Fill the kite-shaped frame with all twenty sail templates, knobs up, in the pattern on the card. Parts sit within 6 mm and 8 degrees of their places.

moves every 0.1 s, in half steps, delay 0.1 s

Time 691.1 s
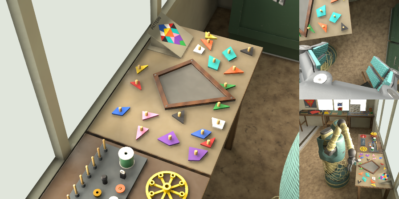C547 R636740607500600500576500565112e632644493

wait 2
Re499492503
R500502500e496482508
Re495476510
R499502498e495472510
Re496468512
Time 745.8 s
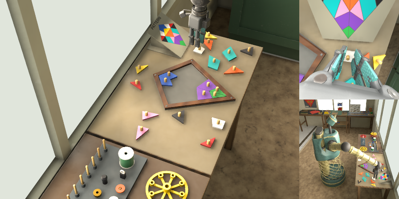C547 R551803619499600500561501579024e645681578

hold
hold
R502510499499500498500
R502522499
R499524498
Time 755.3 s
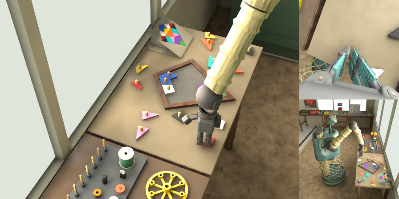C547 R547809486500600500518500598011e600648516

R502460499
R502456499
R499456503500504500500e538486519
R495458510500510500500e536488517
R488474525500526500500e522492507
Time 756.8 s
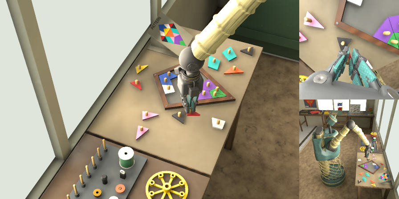C547 R534796518501600499598499519011e607643515

R475502562503578501500
R474500560500576500500
R474500560500576500500
R475500555502574499500
R475500551503568501500e467516478
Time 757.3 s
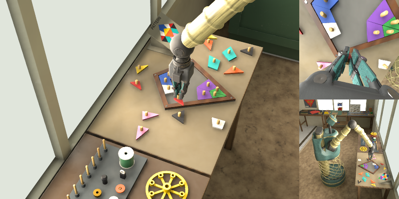C547 R527796536500600499585499447011e599646510

R478506541503556501500e471518489
R485514531500542500500
R491516518500526500500
R494512506501512502500
R498506501
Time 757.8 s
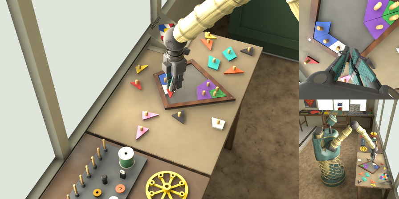C547 R522799546500600499552499414011e591651507

hold
hold
hold
hold
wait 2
R500516500502502499500
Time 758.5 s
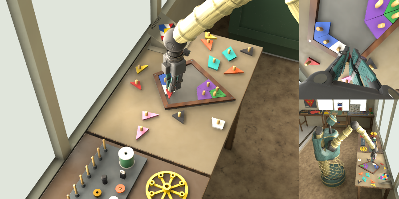C547 R522799546499600499550500414011e590651507

R502532499
R500534500
R501524502
R500514500
R496508499
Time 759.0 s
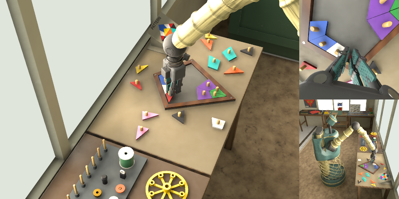C547 R522806547500600500550500413011e587655507

R496504501
R500502500500500500510
R502502499500500500507
hold
hold
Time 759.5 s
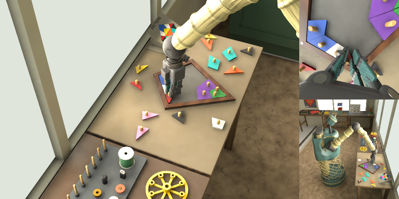C547 R522807547500600500550500413019e586656508

hold
hold
R499482498
R499466498
R503464490500494500500
R509474478500486500506
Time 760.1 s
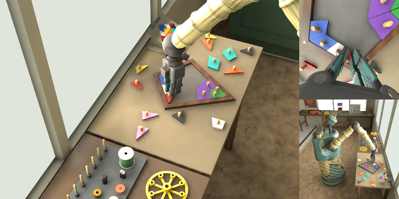C547 R521804547500600500550500413018e587654507

R516488448500464500500
R524496417500442500500e532474493
R527502406500438500500e528476497
R524504416500444500500
R515510446498462501500
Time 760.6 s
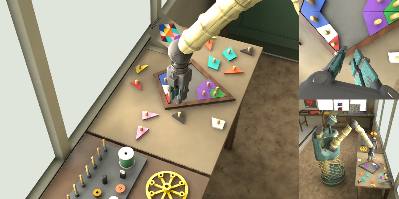C547 R526801531499600501578501438024e594648504

R507510472497482499500
R503508490499494498500
R501504497500498500500
hold
hold
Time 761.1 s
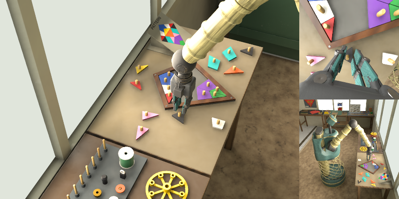C547 R528803523500600500589500454024e595647503

hold
hold
R501508502
R501518504501502502500
R499522503
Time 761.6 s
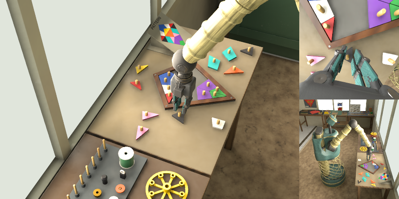C547 R529804523499600500589500454024e594647504

R500518500500500500483
R499510498
R500504500
R500502500
hold
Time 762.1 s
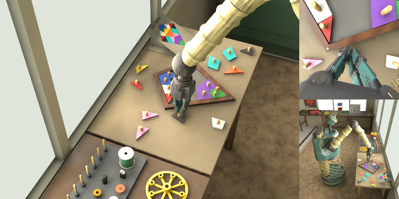C547 R528807523499600500588501453011e592649504

R502502499500500500496
hold
R502500499
R500488500
R500474500
R500460500500496500500
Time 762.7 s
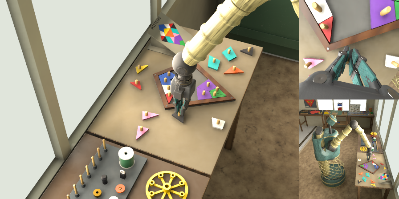C547 R528806523499600500588501453011e593649504

R499456503500490500500
R494462508500472500500e532486525
R492474513500454500500e531496546
R489486518500438500500e525508561
R488496519500426500500
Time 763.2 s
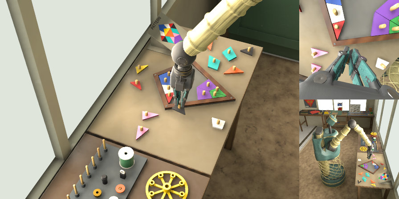C547 R527797526499600500598501478011e600645509

R488500519500420500500
R487500517500420500500
R488500515500420500500e519528574
R488500515500420500500e519530574
R489500512500420500500e519532567
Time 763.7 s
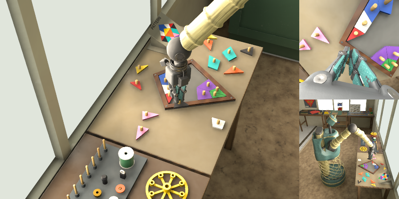C547 R524796530500600499586501551011e606650528

R491500510500420500500e518534566
R491500510500420500500e520534563
R493498511501420502500e518534559
R496500508501420502500e520536557
R498500507500420500500
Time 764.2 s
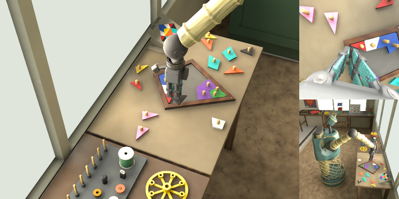C547 R522796534500600500527500596011e611660546

R498500507500420500500
R498500507500420500500e521538550
R503500508501422502500
R503500509501428502500
R505500507500440500500e516528535
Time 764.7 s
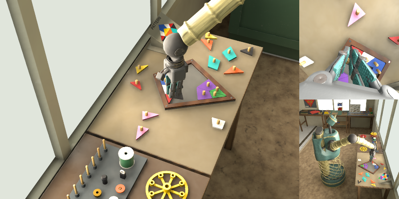C547 R522797536499600500454500589011e617670559

R503502503500456500500e512524528
R503506503500474500500
R500508500500486500500
R499506498
hold
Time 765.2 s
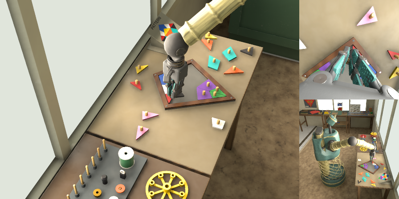C547 R522798537500600500429500571011e620675565

hold
hold
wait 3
R499516498502500499500
R499530498
R499532498
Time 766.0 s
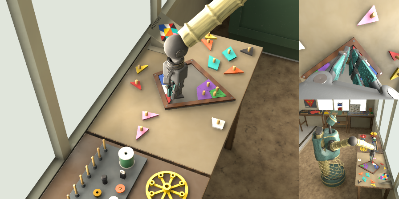C547 R522801537500600500429500571011e618675565

R499522498
R497514497500500500500
R494508496
R497504497
R499502498500500500510
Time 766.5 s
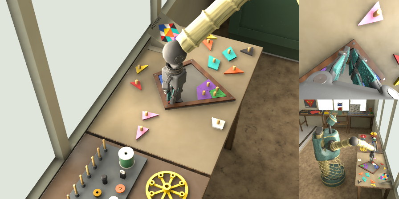C547 R521806536500600500429500571011e614677564

R500500500500500500507
hold
R499500498
hold
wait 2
R500488500e508502506
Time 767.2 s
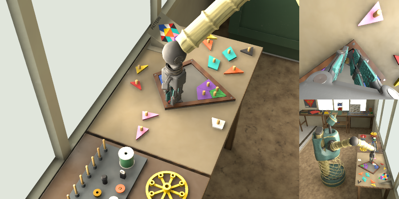C547 R521806536500600500429500571018e614677564

R502476499
R505468496
R511468490500502500506
R528482478500508500500
R546494463500512500500
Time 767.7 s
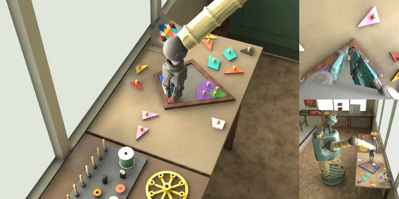C547 R522800536500600500430500571018e618675564

R563498449500516500500e525468487
R575498440500520500500e528464484
R582498438499522498500e528458478
R582498438499522498500e524456473
R578500437500522500500e521458469
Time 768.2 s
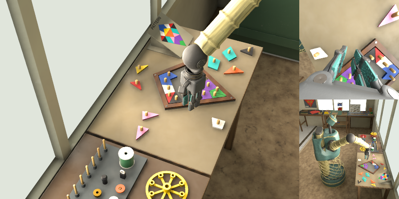C547 R540799522500600500442500582024e625665559

R573502443500520500500e516460467
R560508454497516499500
R545514465497512499500
R526516478499508498500
R513512489
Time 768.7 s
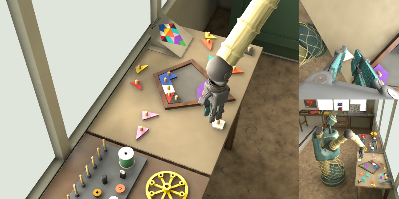C547 R557801508499600500457500590024e628655551

R503508497
hold
hold
hold
hold
R499512498
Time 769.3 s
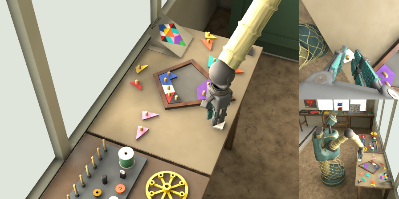C547 R559803507500600500458500591024e626655550

R499524498
R499526498
R500522500500500500483
R500514500e488508502
R500506500
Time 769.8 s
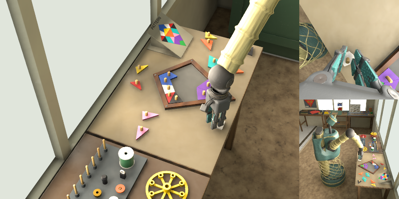C547 R559808507500600500458500591024e621656548

R500502500
hold
R500502500500500500496
hold
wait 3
R499488498
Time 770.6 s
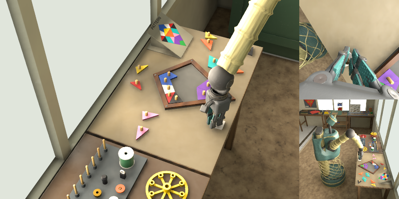C547 R559809507500600500458500591011e620657549

R499474498
R500462500
R501456502
R498456505500498500500e541494515
R493460511500496500500e538502523
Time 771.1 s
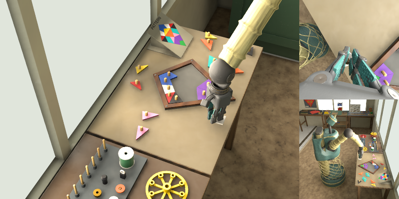C547 R559800507500600500458500591011e627654549

R483474531500488500500
R473492556499478498500
R465502576499472498500
R457502591500466500500e522552556
R455500596503464501500e522554556
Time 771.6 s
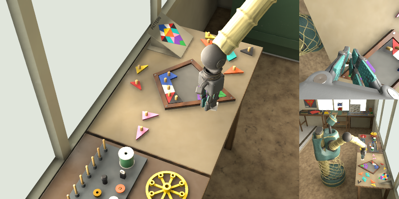C547 R552796521501600499442501582011e635660560

R455500596503464501500
R455500596503464501500
R454500599501462502500
R454498599501462502500e507550538
R456500598503464501500e501550534
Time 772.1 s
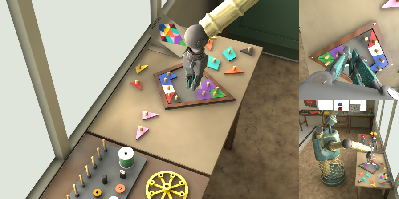C547 R540796548501600499417501556011e640675573

R457500595503464501500
R461502588503466501500
R468506572501472502500
R474512553501480502500
R483514531503488501500
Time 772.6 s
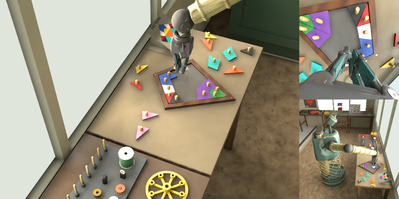C547 R530797572500600499404501530011e638687580

R492512513
hold
R499500498
hold
R499500498
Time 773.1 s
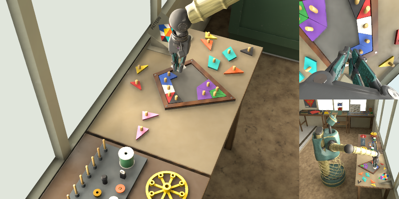C547 R529799575500600500403500526011e637689581

hold
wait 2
R501516497500498500500e496512506
R501530497e489516506
R499532498e488514502
R499522498500500500500e490510501
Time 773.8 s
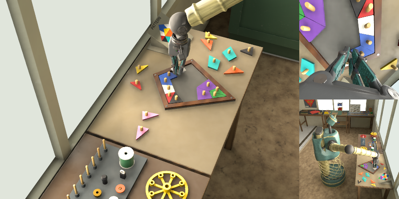C547 R528804575500600500403500525011e635691582

R499514498
R496508501
R496506501
R497502499500500500510
R499500498500500500507
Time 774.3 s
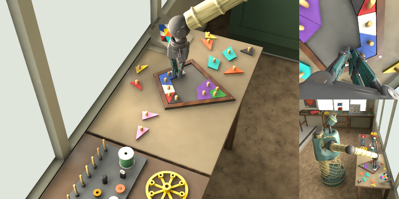C547 R528807575500600500403500525011e633692582

hold
hold
hold
hold
R502482499
R502466499
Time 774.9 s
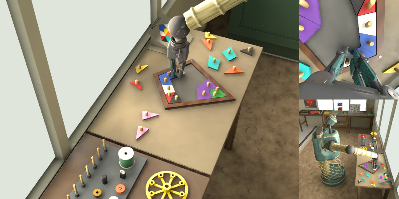C547 R528807575500600500403500525018e633692582

R504460501500504500500
R514466504500510500506
R535480515500524500500
R559494528500542500500e557496512
R580498540500558500500e577498516
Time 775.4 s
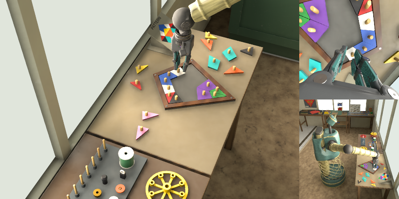C547 R533799578500600500408500538024e640689582

R594500546499568498500e590496515
R597498549501570497500e591494511
R592500546502566499500
R579508538502556499500
R561514530501542497500
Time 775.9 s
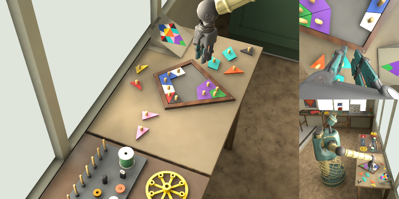C547 R558800590499600500446499584024e664688585

R536514517501524497500e522500501
R516510509499512498500
R506506504
hold
R499500498502500499500
